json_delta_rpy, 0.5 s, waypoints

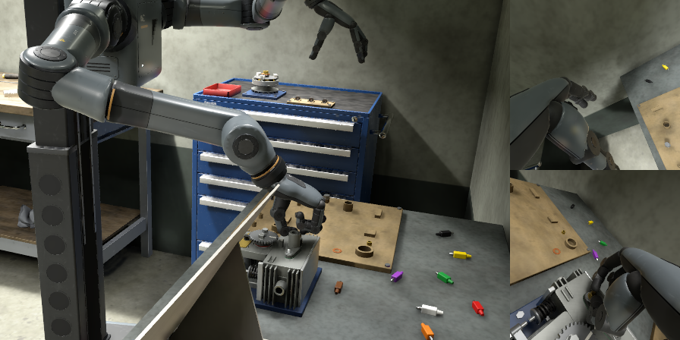R 540 -479 84, 4 3 -100, 98 20 5, 0, tips 16 35 107, 25 56 109, 6 44 70, -13 40 61. L 606 -11 362, 0 0 -100, -100 0 0, 96, tips 17 13 122, 29 -106 123, 6 -107 125, -18 -107 121. Base. Camera 523 -1417 522, -7 95 -32, 99 9 4

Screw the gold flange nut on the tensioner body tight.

{"right": {"position": {"x": -3.4, "y": -0.6, "z": -1.0}, "rotation": {"roll": -5.2, "pitch": -3.5, "yaw": -47.9}, "thumb": {"thumb_x": 1.9, "thumb_y": 8.4, "thumb_z": -3.9}, "index": {"index_x": -1.0, "index_y": -8.9, "index_z": -5.1}, "middle": {"middle_x": 0.0, "middle_y": 0.0, "middle_z": -4.9}, "ring": {"ring_x": 0.0, "ring_y": 1.0, "ring_z": -3.9}}, "left": {"position": {"x": -0.1, "y": -0.7, "z": 0.3}, "rotation": {"roll": 0.0, "pitch": -0.1, "yaw": 0.0}}, "base": {"forward": 0.1, "left": 0.0, "turn_left": 0.0}}
